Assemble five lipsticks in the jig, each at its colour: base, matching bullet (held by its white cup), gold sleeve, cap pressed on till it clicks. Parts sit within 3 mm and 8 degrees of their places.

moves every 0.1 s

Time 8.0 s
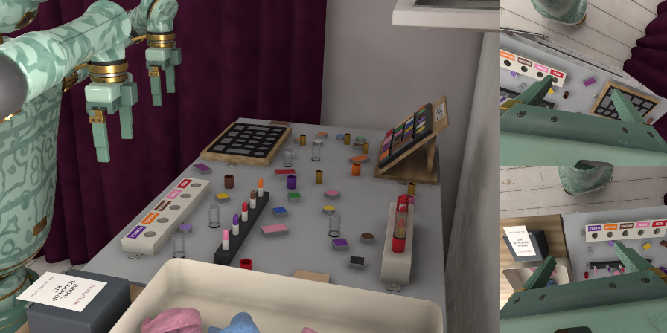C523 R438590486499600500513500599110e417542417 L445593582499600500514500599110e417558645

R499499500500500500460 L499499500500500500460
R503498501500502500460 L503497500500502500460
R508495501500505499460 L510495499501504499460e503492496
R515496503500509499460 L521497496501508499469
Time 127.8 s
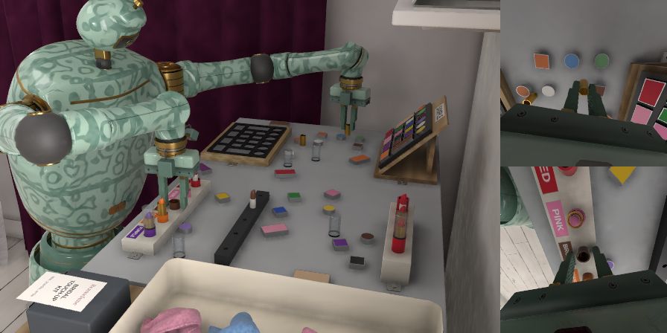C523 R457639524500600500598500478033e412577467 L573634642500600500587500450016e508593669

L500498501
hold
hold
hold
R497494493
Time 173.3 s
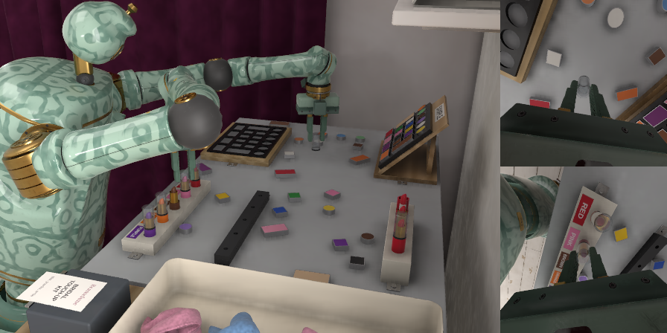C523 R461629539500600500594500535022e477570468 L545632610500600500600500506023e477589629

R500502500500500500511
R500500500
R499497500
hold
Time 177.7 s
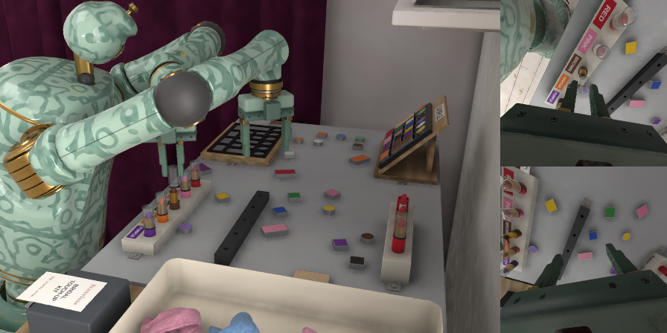C523 R508609530500600500594500534080e472560466 L456619523500600500600500507023e473558593

L497500503
L497501503
L498502502
L499503500
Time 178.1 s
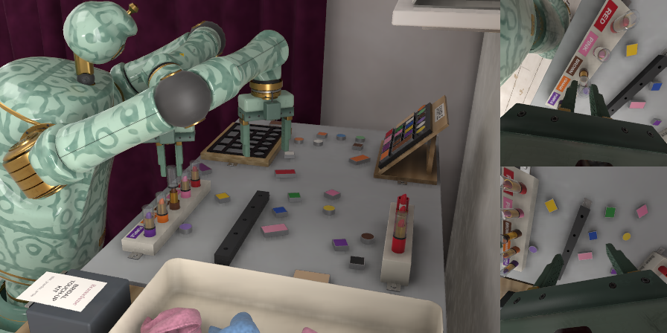C523 R508609530500600500594500535080e472560466 L456619524500600500600500507023e473558593

L499504500
L499505500
L499506500
L499507500
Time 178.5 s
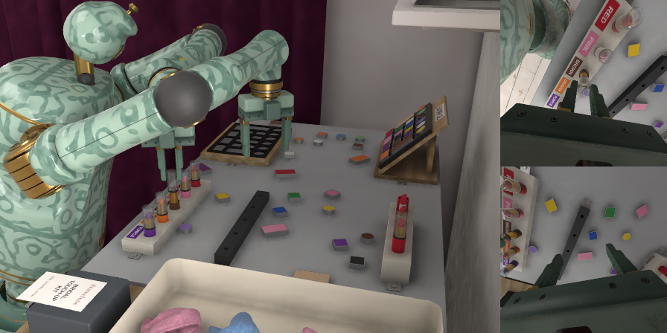C523 R508609530500600500594500534080e472560466 L455622524500600500600500507023e474560593

L500506500
hold
L499500500
hold
hold
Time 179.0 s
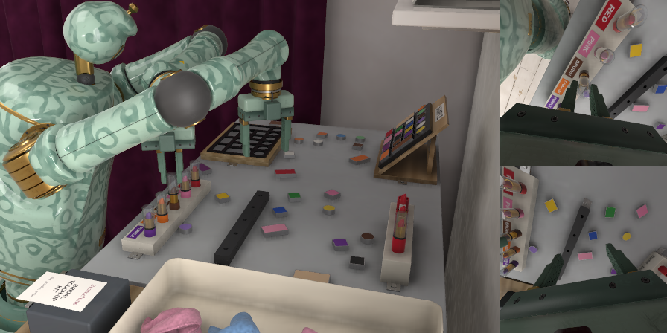C523 R508609530500600500594500535080e472560466 L455623524500600500600500507023e474561593

L500507500
L500514500
L499516500
L499515500
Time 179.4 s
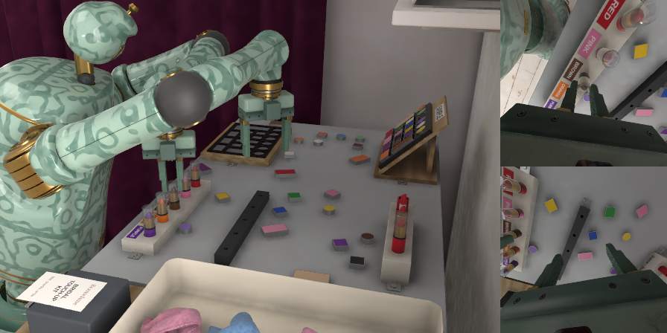C523 R508609530500600500594500535080e472560466 L456628524500600500600500507023e475564592

L499512501
L500513500
L500514500
hold
hold
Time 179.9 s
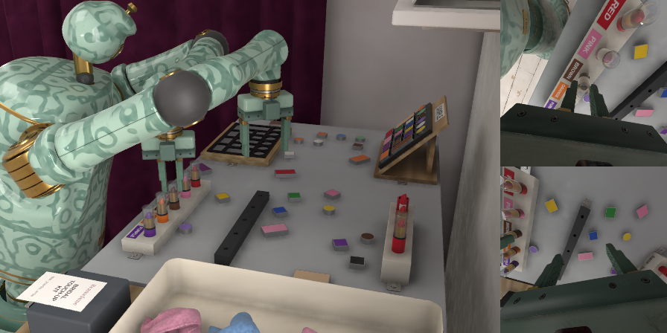C523 R508609530500600500594500535080e472560466 L455628524500600500600500507023e475564592

L499513500
L499508500
L499503500500500500511
L499500500
L500497500
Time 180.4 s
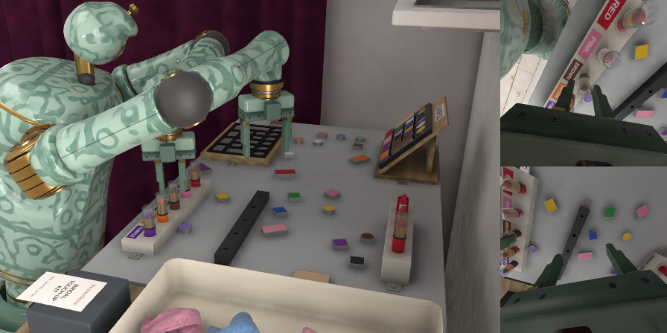C523 R508609529500600500594500534080e472560466 L455629524500600501600500507034e475564592

hold
L499498500
hold
hold
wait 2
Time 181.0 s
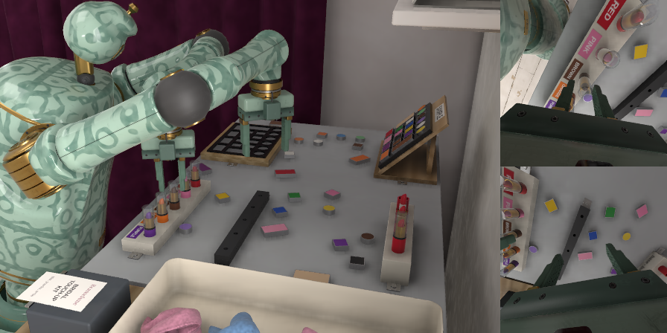C523 R508609530500600500594500535080e472560466 L455628524500600500600500507034e475563592

hold
R499500501
hold
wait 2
L500493500
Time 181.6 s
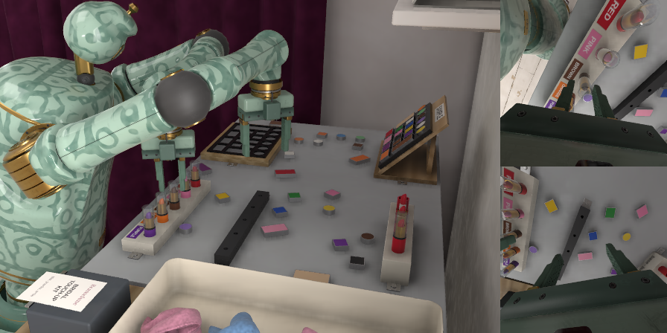C523 R508609530500600500594500535080e472560466 L455628524500600500600500507034e475563592

L500486499500500500540
L500479497500500500540
L502473495500500500532
L506469488
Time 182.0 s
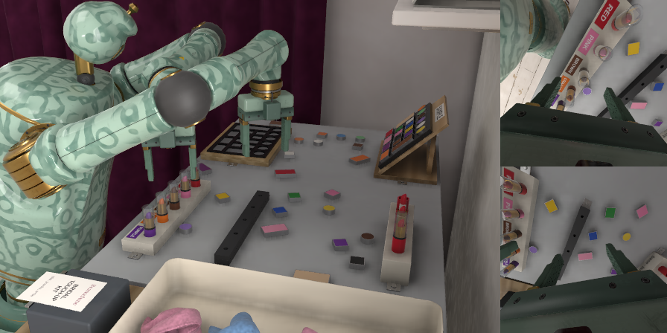C523 R508609530500600500594500535080e472560466 L456619523500600500600500507080e473558592

L509468482
L507476484
L504485490
L502492496
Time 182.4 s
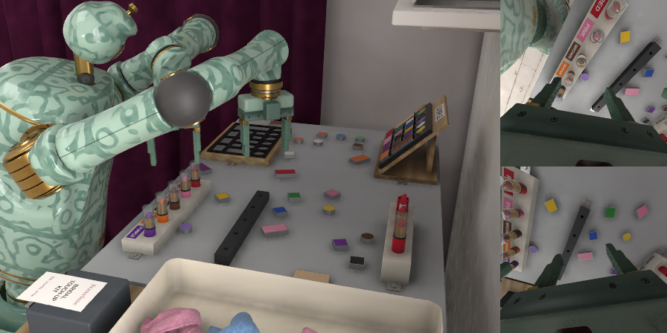C523 R508609530500600500594500534080e472560466 L459609517500600500600500506080e469553588

hold
L500500500
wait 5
L499500501
hold
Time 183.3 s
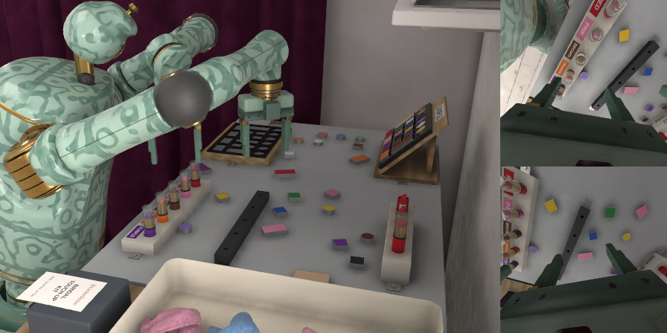C523 R508609530500600500594500534080e472560466 L460608516500600500600500506080e469553587

hold
hold
R499497500 L499497500
R498489500e496490501 L498490500e495489500
R498480500500500499500e491479503 L498482500500500499500e489478500
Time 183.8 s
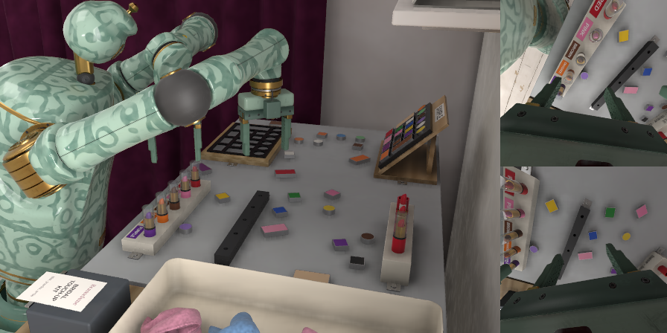C523 R508607530500600500594500534080e471558467 L460606517500600500600500506080e468551588

R497474500e489474505 L497475500e487473501
R498473500e489474506 L498472500e487474501
R500477500e491477506 L501477500e490478501
R500482500e492480505 L501482500e493481500
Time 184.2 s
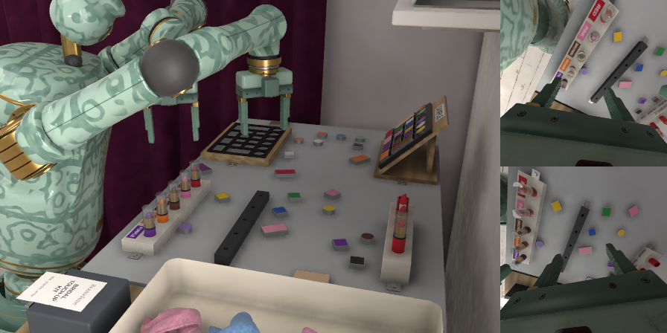C523 R507596530501600500594499534080e467547469 L459595516501600500600499506080e462540588

R500481500e492479506 L500480500e492480500
R500482500e493481506 L500481501e493482500
R501489500500500501500e495485505 L501488501e496487500
R502497500e498492503 L502496500500500501500e498492500
